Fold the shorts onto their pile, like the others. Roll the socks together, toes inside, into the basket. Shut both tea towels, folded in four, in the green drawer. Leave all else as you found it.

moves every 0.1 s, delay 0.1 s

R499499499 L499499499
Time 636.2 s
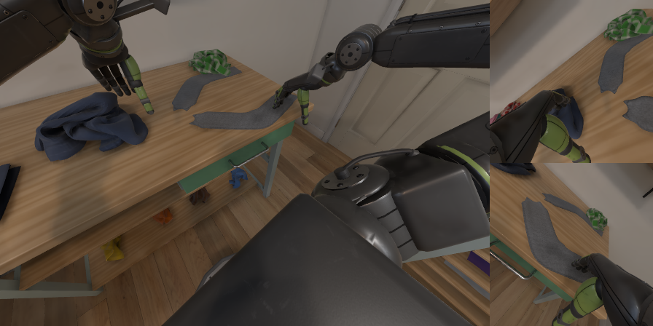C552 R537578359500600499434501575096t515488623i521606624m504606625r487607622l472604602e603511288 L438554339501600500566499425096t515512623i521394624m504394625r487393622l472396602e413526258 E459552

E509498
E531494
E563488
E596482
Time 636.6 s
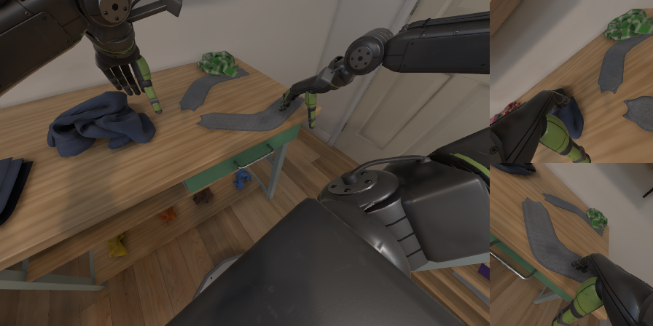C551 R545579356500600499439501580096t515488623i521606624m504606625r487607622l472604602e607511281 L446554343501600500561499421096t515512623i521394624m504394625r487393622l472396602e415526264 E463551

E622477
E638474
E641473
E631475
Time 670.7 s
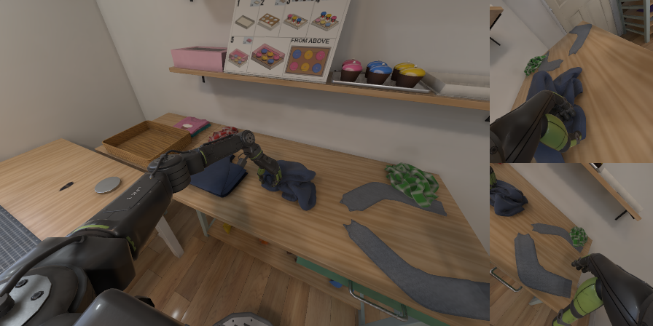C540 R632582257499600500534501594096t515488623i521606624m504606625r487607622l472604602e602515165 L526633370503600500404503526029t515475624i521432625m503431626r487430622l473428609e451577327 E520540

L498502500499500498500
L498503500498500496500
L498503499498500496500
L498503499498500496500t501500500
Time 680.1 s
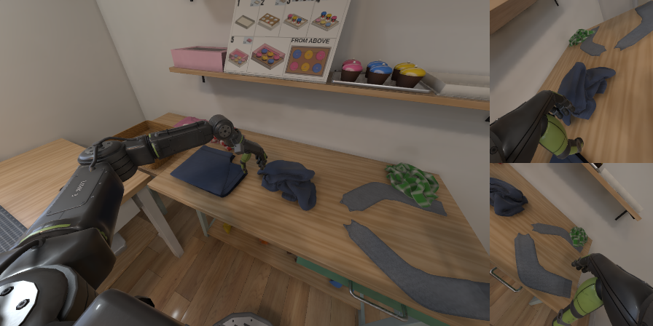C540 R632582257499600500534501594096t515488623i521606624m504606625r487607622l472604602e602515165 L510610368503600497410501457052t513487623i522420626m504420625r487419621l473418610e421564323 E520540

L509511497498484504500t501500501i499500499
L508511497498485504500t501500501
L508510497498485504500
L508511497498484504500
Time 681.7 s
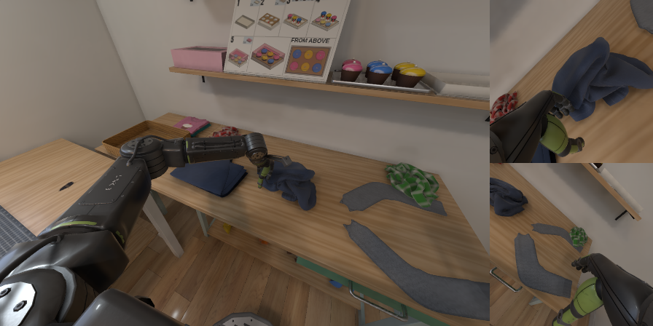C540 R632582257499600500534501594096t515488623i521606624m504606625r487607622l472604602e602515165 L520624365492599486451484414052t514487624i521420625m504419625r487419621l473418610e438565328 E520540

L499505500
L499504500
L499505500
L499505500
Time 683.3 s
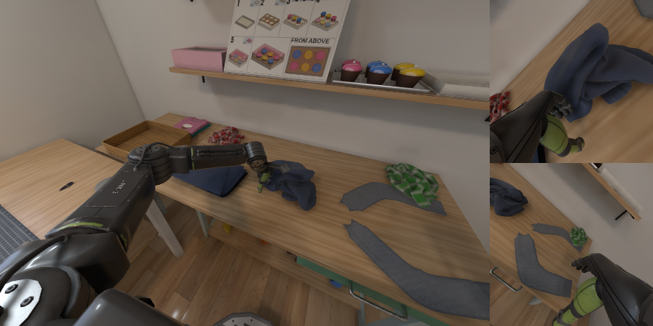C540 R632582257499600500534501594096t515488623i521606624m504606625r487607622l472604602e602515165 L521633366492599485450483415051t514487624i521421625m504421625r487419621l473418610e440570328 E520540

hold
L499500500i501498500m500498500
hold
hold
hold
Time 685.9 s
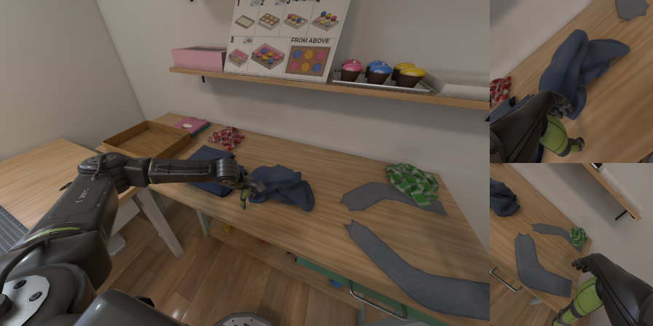C540 R632582257499600500534501594096t515488623i521606624m504606625r487607622l472604602e602515165 L504633346500599484449486415052t515487625i521420625m504420625r487419621l473418610e416571320 E520540

hold
Li500501501
L499500499
Lm500499500
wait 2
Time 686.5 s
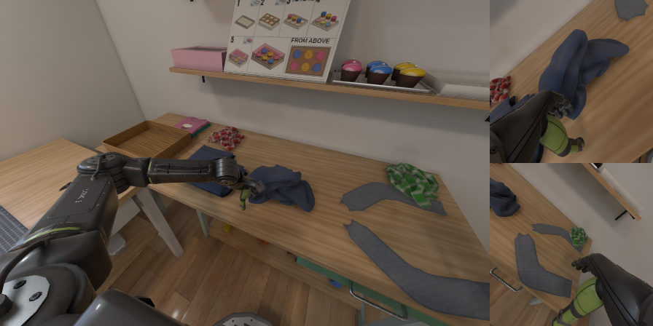C540 R632582257499600500534501594096t515488623i521606624m504606625r487607622l472604602e602515165 L504633346500599483449485415052t515487625i521420625m504420625r487419621l473418610e416571320 E520540

hold
hold
Li499500499
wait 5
L498500497
L496501492500500500500i500500501
L493501487501500500500
L492501485
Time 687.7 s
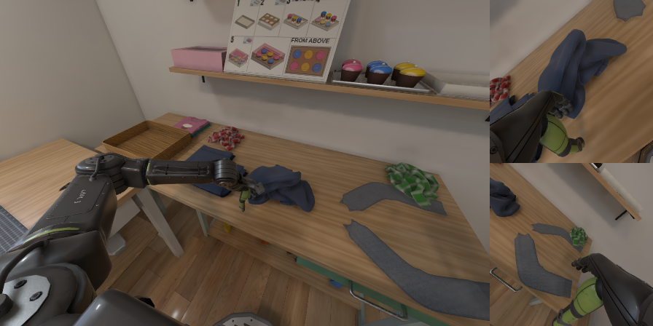C540 R632582257499600500534501594096t515488623i521606624m504606625r487607622l472604602e602515165 L503633343500599484449486415054t515487625i521418626m504419625r487419621l473418610e414571319 E520540

L492501485i501503500
L492500485500500500500m501501501
L492500485
L493501485500500501500i500503500m500502500
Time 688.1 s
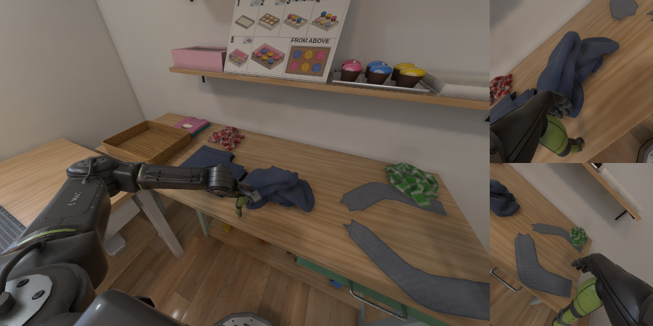C540 R632582257499600500534501594096t515488623i521606624m504606625r487607622l472604602e602515165 L500633337500599485449487415053t515487625i522419626m505419626r487419621l473418610e411572318 E520540

L493501485
L493500485501500500500
L492500485i499503499
L492501485
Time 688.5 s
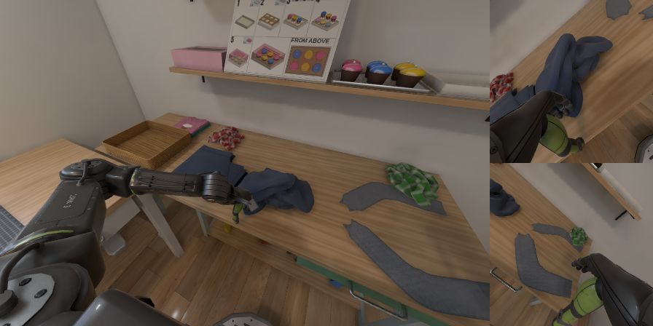C540 R632582257499600500534501594096t515488623i521606624m504606625r487607622l472604602e602515165 L497633331500599486449488415051t515487625i521421626m504420625r487419621l473418610e408572315 E520540

L493500486
L494500486501500500500i500498500m500499500
L493501486
L493502486
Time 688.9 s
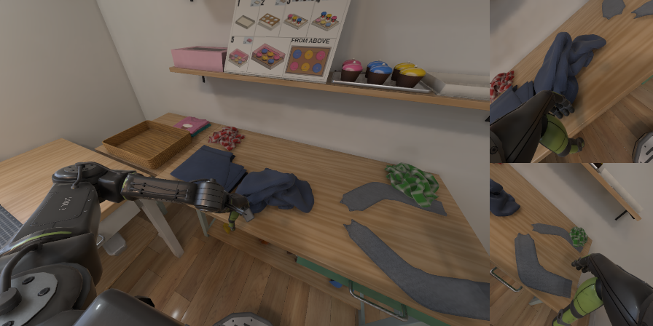C540 R632582257499600500534501594096t515488623i521606624m504606625r487607622l472604602e602515165 L495634325500599487449489415051t515487625i521421625m504420625r487419621l473418610e406573314 E520540

L493502486
L493502485501500501500
L494503488
L497503493
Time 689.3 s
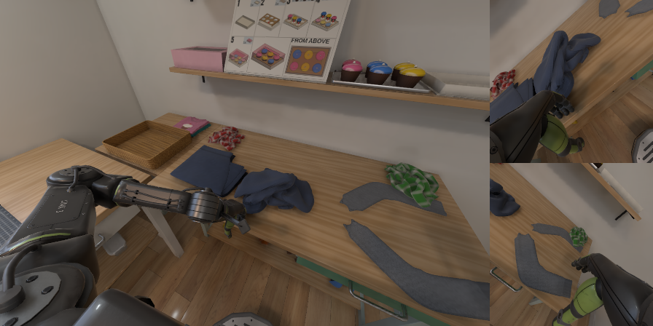C540 R632582257499600500534501594096t515488623i521606624m504606625r487607622l472604602e602515165 L492634319499599489449490414052t515487625i521420625m504419625r487419621l473418610e404574312 E520540

L498502497m499501500
hold
Lm500502500
L500497501500499500500
L502492504m500502501
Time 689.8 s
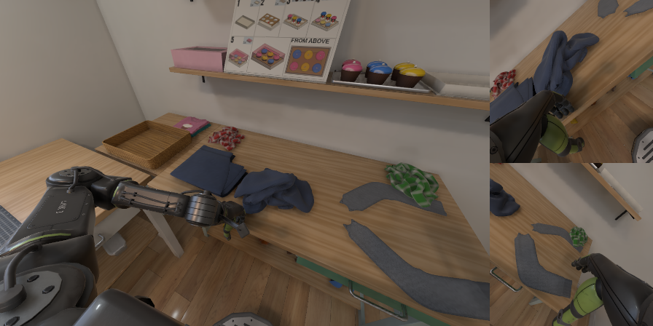C540 R632582257499600500534501594096t515488623i521606624m504606625r487607622l472604602e602515165 L492634318499599489449490414053t515487625i521420625m504419625r487419621l473418610e403574312 E520540

L504487507501498500500
L504485508502497500500m500499500
L505486510m500499500
L507493515
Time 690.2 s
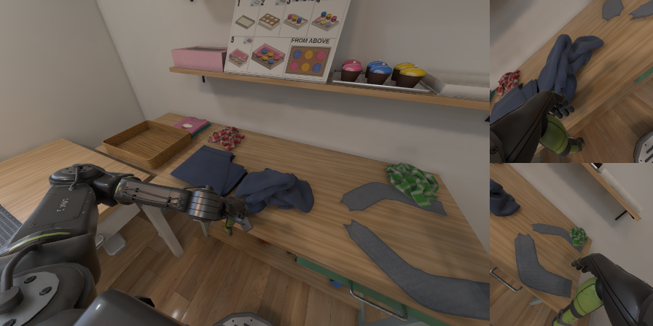C540 R632582257499600500534501594096t515488623i521606624m504606625r487607622l472604602e602515165 L493630321499600491452492413052t515487625i521420625m504420626r487419621l473418610e405573313 E520540

L507500518500499500500
L507502520
L508502520
L508502519
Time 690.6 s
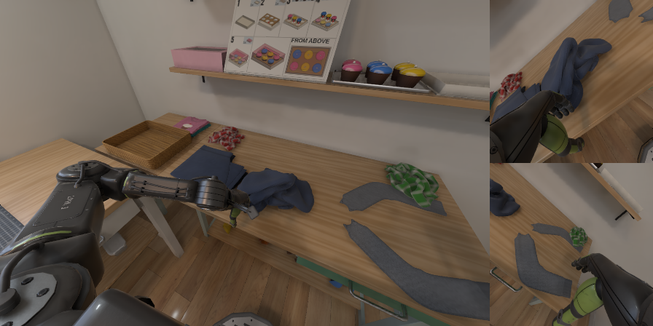C540 R632582257499600500534501594096t515488623i521606624m504606625r487607622l472604602e602515165 L497629328499600491453492412052t515487625i521420625m504419626r487419621l473418610e408573316 E520540

L506501516
L503500509
hold
hold
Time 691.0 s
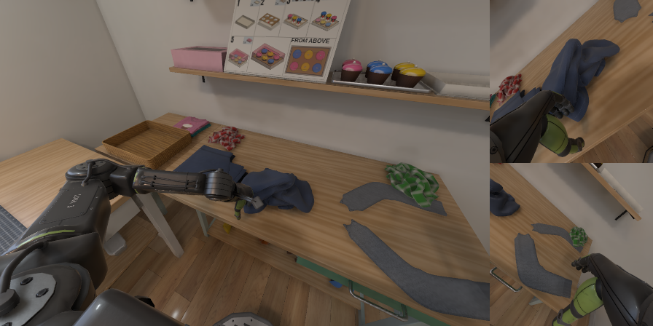C540 R632582257499600500534501594096t515488623i521606624m504606625r487607622l472604602e602515165 L499630335500600491453492412052t515487625i521420625m504419626r487419621l473418610e411573317 E520540

hold
L499501500
L500502502
L500503504501501500500
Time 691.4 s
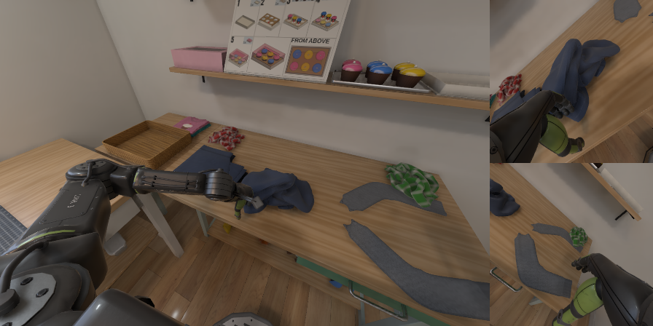C540 R632582257499600500534501594096t515488623i521606624m504606625r487607622l472604602e602515165 L499630335500600491453492412052t515487625i521420625m504419626r487419621l473418610e411574317 E520540

L501503504
L501503504
L501503504e501497502
L500504503501500499500e500497501
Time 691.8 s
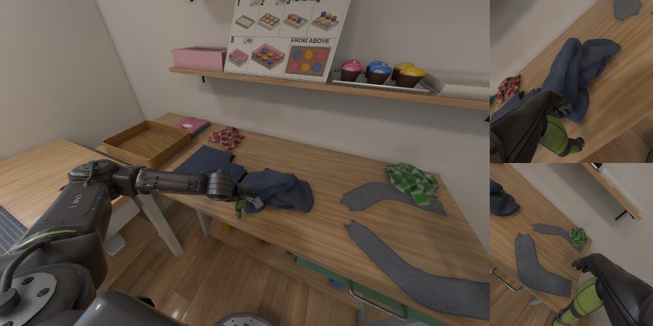C540 R632582257499600500534501594096t515488623i521606624m504606625r487607622l472604602e602515165 L500631336499600492452493412052t515487625i521420625m504419626r487419621l473418610e411574317 E520540

L500504501e500503499
L499505500e500504499
L499505500
L499506500i500499501
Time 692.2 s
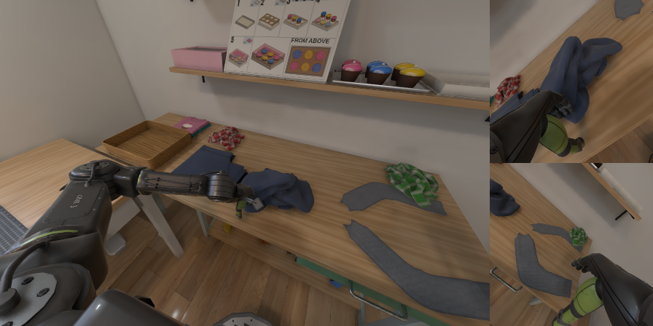C540 R632582257499600500534501594096t515488623i521606624m504606625r487607622l472604602e602515165 L500633337500600493452494412052t515487625i521420625m504420625r487419621l473418610e412574317 E520540

L499507500r500500501
L499499500
Li501497500
Lm501498500
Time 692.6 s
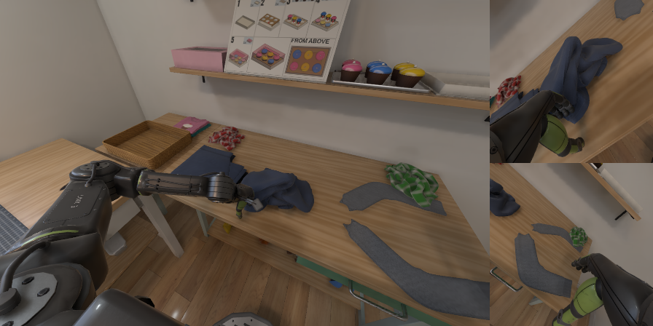C540 R632582257499600500534500594096t515488623i521606624m504606625r487607622l472604602e602515165 L501633338501600494452495412051t515487625i521421626m504420625r487419622l473418610e412574318 E520540

Li500498500
hold
Li500498500r500500499
L499501500
L499503499
L499504499499500501500m500499501
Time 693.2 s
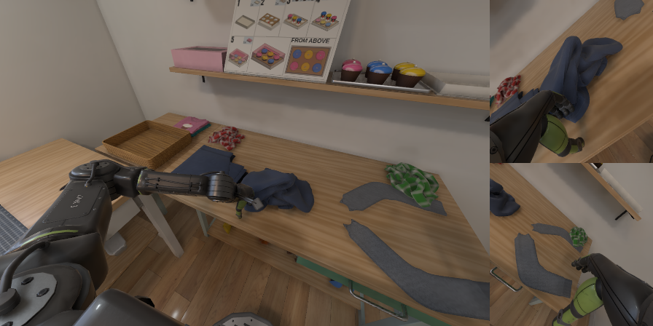C540 R632582257499600500534501594096t515488623i521606624m504606625r487607622l472604602e602515165 L500633338500600493452494412053t515487625i521420625m505419625r487419621l473418610e412574317 E520540

L499504499
L499505499m499499501
L499505499498499501500
L498506498
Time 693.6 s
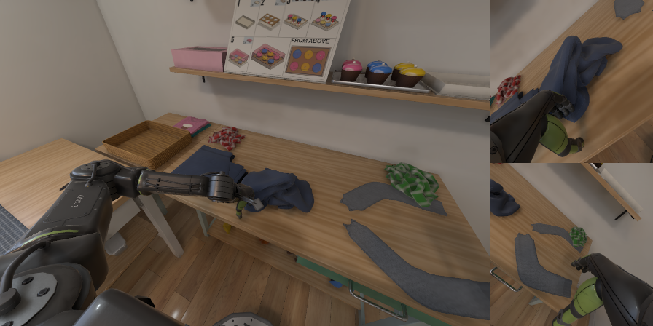C540 R632582257499600500534500594096t515488623i521606624m504606625r487607622l472604602e602515165 L501633338500600494452494412052t515487625i521420625m504420625r487419621l473418610e412575318 E520540

L497506496i500498500r500500501
L496505494
L496505492m500500501
L495506491
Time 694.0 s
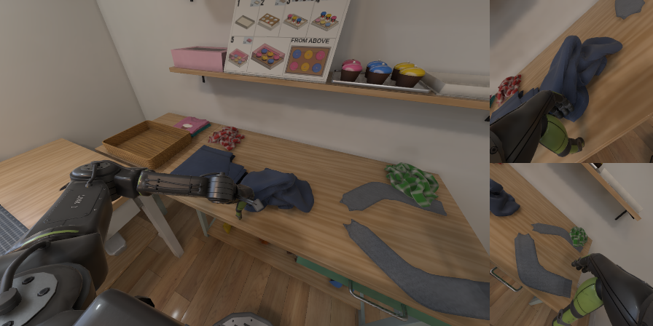C540 R632582257499600500534501594096t515488623i521606624m504606625r487607622l472604602e602515165 L500633337500600494453494412054t515487625i521418625m504418625r487419622l473418610e412575317 E520540

L495506490i500502500m500502501
L495505490m500503501
L495505491i500503500
L495506491i500504500m501504500
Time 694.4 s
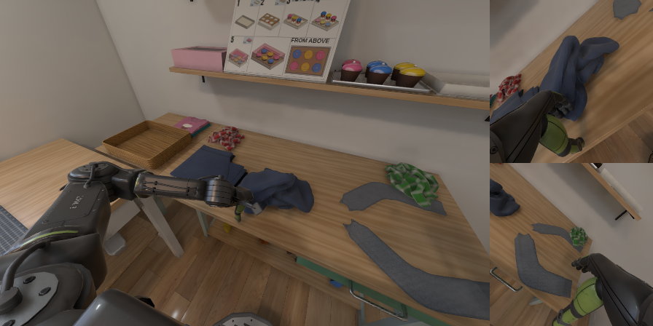C540 R632582257499600500534501594096t515488623i521606624m504606625r487607622l472604602e602515165 L499633334500600494453495412055t515487625i521417625m504417626r487419622l473418610e410575317 E520540

L495506491
L495505490i500504500m500504500
L494505490
L495505491i499504500m500504500
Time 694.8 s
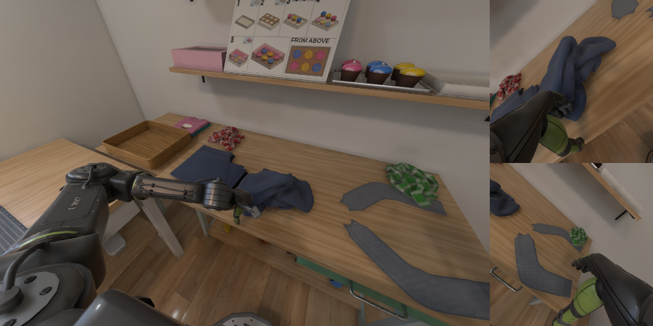C540 R632582257499600500534501594096t515488623i521606624m504606625r487607622l472604602e602515165 L498633331500600494453494412053t515487625i521418625m504419625r487419622l473418610e409575316 E520540

L495505491
L495505490i500504500
L495505490
L495505491
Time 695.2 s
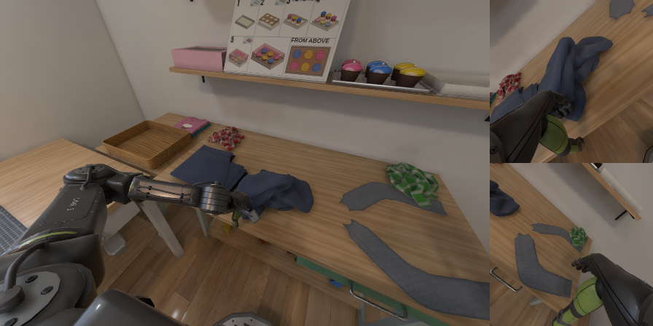C540 R632582257499600500534501594096t515488623i521606624m504606625r487607622l472604602e602515165 L497633328500600494453494412052t515487625i521419625m504421625r487419622l473418610e409576315 E520540

L495505491m500501501
L495505491i500504501
L494505491
L494505490i500505500m500501500
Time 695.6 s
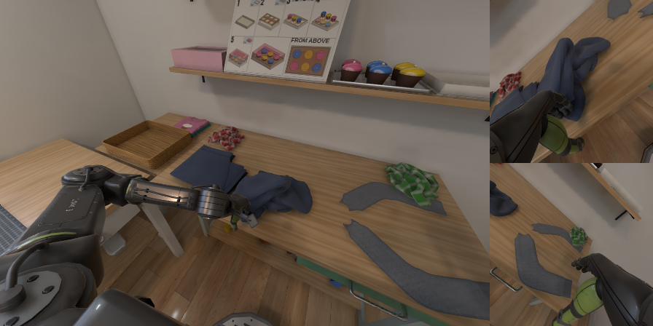C540 R632582257499600500534501594096t515488623i521606624m504606625r487607622l472604602e602515165 L496633326500600494453495412052t515487625i521419626m504420625r487419622l473418610e408576315 E520540

L495505490m500501500
L495505491
L495505491
L495505491m500500501
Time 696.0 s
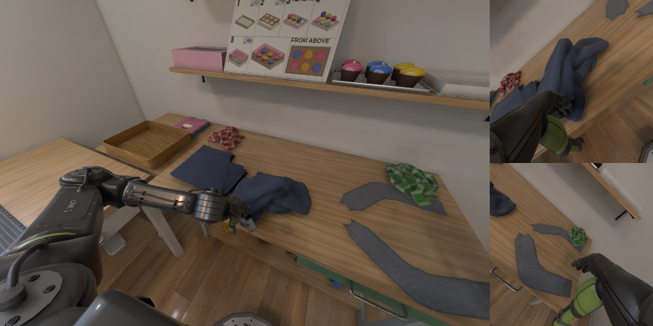C540 R632582257499600500534501594096t515488623i521606624m504606625r487607622l472604602e602515165 L495633323500600494453494412052t515487625i521420626m504421625r487419622l473418610e407576314 E520540

L495505490i500504499
L495505490m500499500
L495505491
L495505492
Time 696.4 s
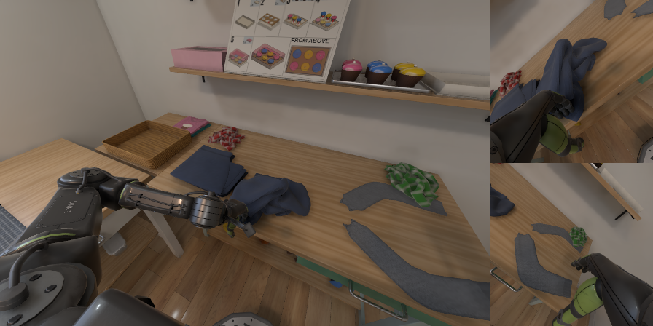C540 R632582257499600500534501594096t515488623i521606624m504606625r487607622l472604602e602515165 L494633320500600494453494412052t515487625i521421625m504420625r487419622l473418610e406577313 E520540

L496504494
Li500503500
hold
Li500502500m500501501
hold
L498500499502500499500t500507500i500494501m500493501r500493500l500495500
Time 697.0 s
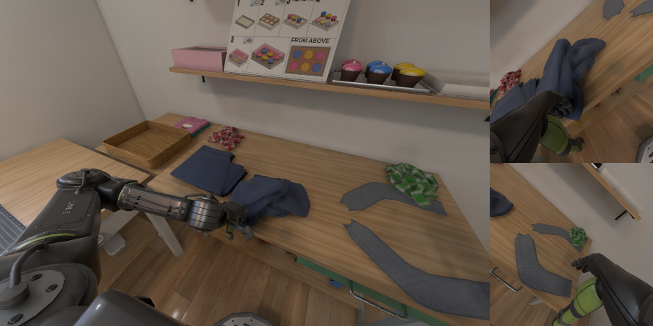C540 R632582257499600500534501594096t515488623i521606624m504606625r487607622l472604602e602515165 L494633319500600493453494412052t515487625i521421625m504419625r487419622l473418610e406577313 E520540

L497500496506501497500i500492501m500491501
L496500494510501496500i499492500m500491500
L496499495509501496500i499495500m500494500l500497499
L498499499505500497500i500498500
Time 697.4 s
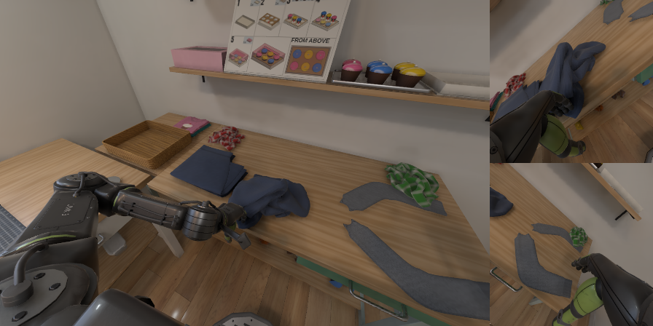C540 R632582257499600500534501594096t515488623i521606624m504606625r487607622l472604602e602515165 L493633317504600502452504412066t514493625i521413626m504412626r487413622l473412610e404579311 E520540

L500499501502500499500i501501500m500501500
Lm500503500
hold
L499500500
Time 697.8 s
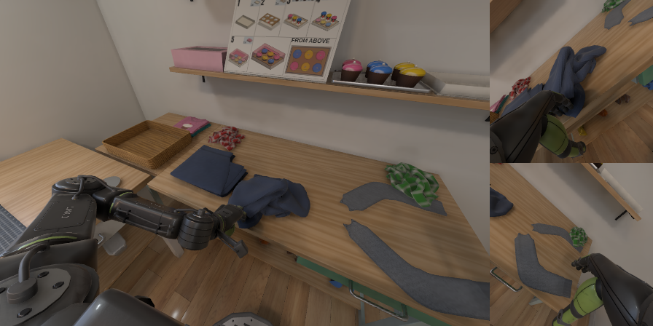C540 R632582257499600500534501594096t515488623i521606624m504606625r487607622l472604602e602515165 L493633317506600507452509413068t514494625i521412626m504410626r487413622l472410609e403580310 E520540

hold
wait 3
L500500501
hold
hold
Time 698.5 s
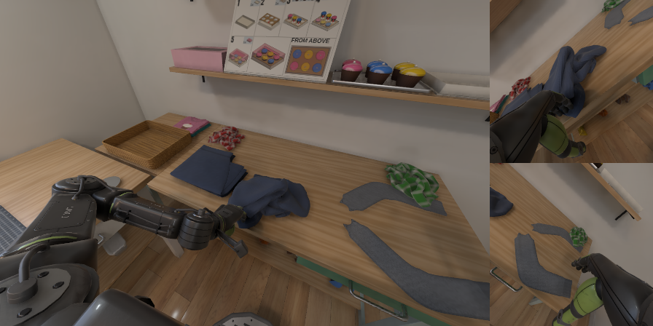C540 R632582257499600500534501594096t515488623i521606624m504606625r487607622l472604602e602515165 L493633318506600507452509413067t514494624i521412626m504411626r487413622l472410609e403580310 E520540

hold
L500501501502500499500
L500502502505500497500
L500504502508500496500
L500504502509500495500
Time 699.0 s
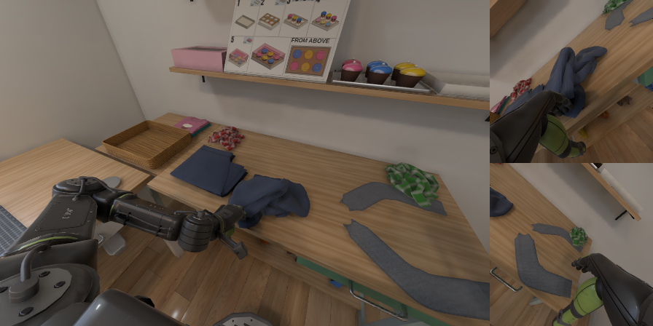C540 R632582257499600500534501594096t515488623i521606624m504606625r487607622l472604602e602515165 L493634318508599511452513413067t514494624i521412626m504412626r487413622l472410609e403581309 E520540

L500504502508500495500
L500505502508500495500
L500505503509501496500
L501504503509501496500
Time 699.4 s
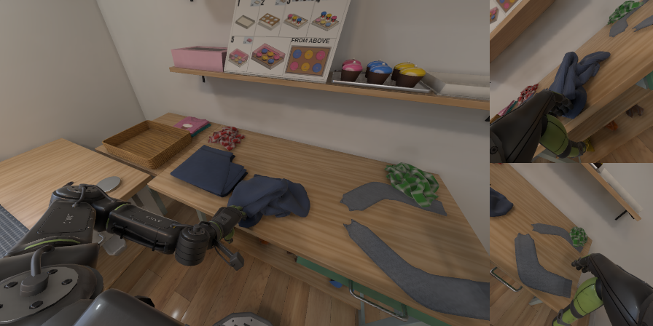C540 R632582257499600500534501594096t515488623i521606624m504606625r487607622l472604602e602515165 L494636320515596523454527416067t514494625i521412626m504412626r487413622l472410609e401584306 E520540

L501504502508500495500
L500505502508500495500
L500505503508500495500e500506496
L501505503508500495500
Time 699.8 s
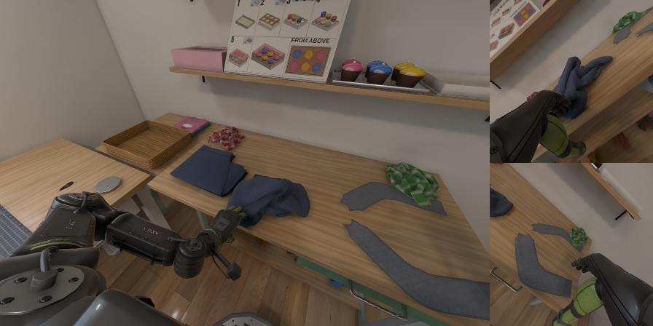C540 R632582257499600500534501594096t515488623i521606624m504606625r487607622l472604602e602515165 L494638321521591535455541421067t514494625i521412626m504412626r487413622l472410609e400588303 E520540

L501505503508500496500
L500505503508500496500m500501500
L500505503509500495500m500501499
L501505503509500495500i500500499
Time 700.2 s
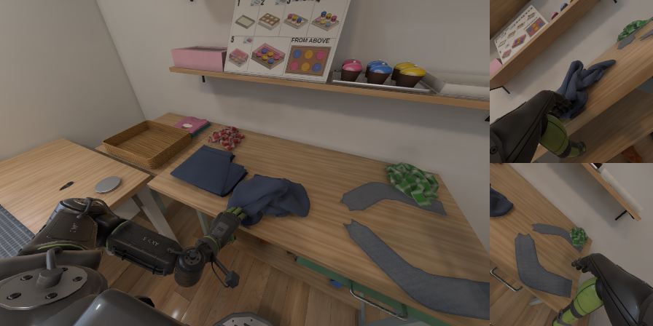C540 R632582257499600500534501594096t515488623i521606624m504606625r487607622l472604602e602515165 L495639323527584546458554427067t514494625i521412626m504412626r487413622l472410609e400591301 E520540

L501506503508500496500
L501506503508501496500
L500506503508501496500i499500500
L500505503506500496500
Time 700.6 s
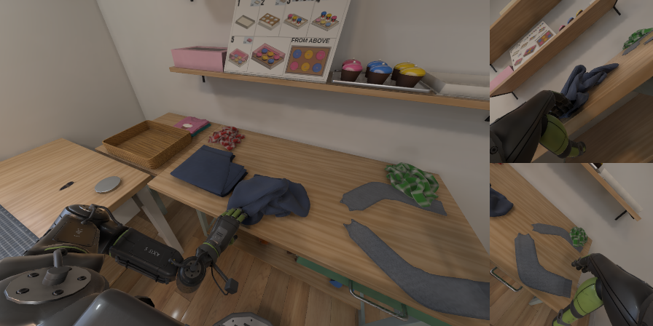C540 R632582257499600500534500594096t515488623i521606624m504606625r487607622l472604602e602515165 L496641324533575557462566435067t514494625i521412625m504413625r487412622l472410609e401594299 E520540

L500503502503500498500
Lm500500501
Li500502501
Lm500501501
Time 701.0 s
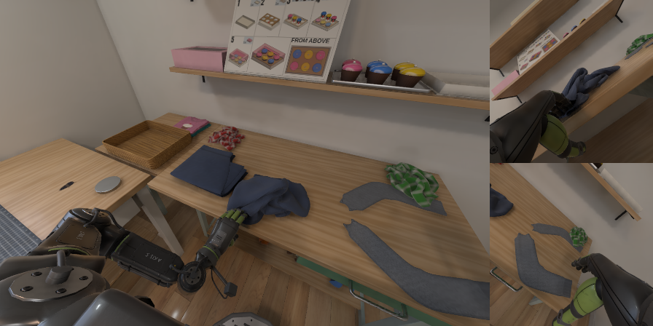C540 R632582257499600500534500594096t515488623i521606624m504606625r487607622l472604602e602515165 L496642325536570562464571440068t514494625i521411625m504411625r487412622l472410609e401596298 E520540

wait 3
Li500503500m500502500
L500502501i501503500
L499503501
L499504501
L499504501498499501500
L499503500
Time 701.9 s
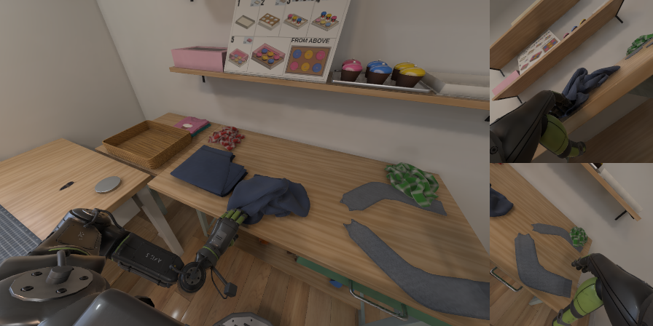C540 R632582257499600500534500594096t515488623i521606624m504606625r487607622l472604602e602515165 L496642325536570562465572440068t514494625i521411625m504411625r487412622l472410609e401596298 E520540

L499503498i500504500
L498504497m500503500
L497504495m500504500
L497503494i500506501
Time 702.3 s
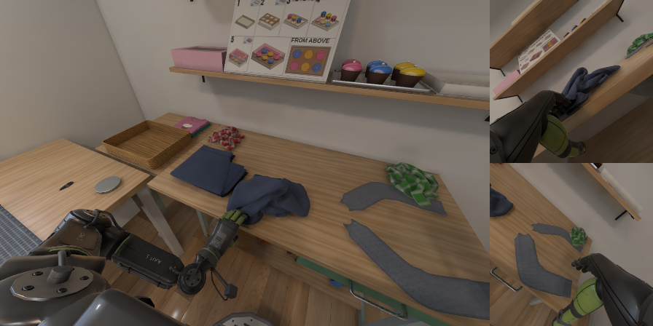C540 R632582257499600500534501594096t515488623i521606624m504606625r487607622l472604602e602515165 L496642324536570562465571439069t514494625i521410625m504410625r487412622l472410609e401597298 E520540

L497503494m500505500
L497504494m500506500
L496504495i500507500
L496503495i500508500
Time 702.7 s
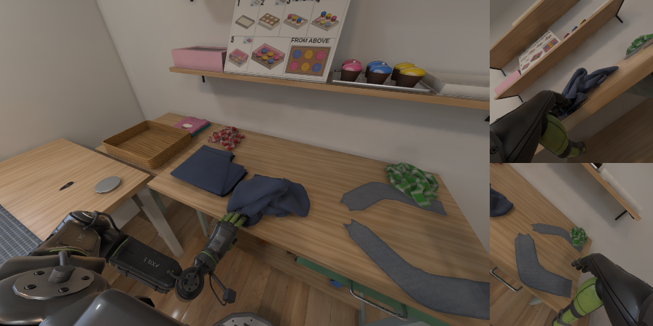C540 R632582257499600500534501594096t515488623i521606624m504606625r487607622l472604602e602515165 L495642321536570562465571439069t514494625i521410626m504410626r487412622l472410609e401597297 E520540

L496504494m500507500
L497504494i499508500m500507499
L497504494
L497504494i500509500m500508499
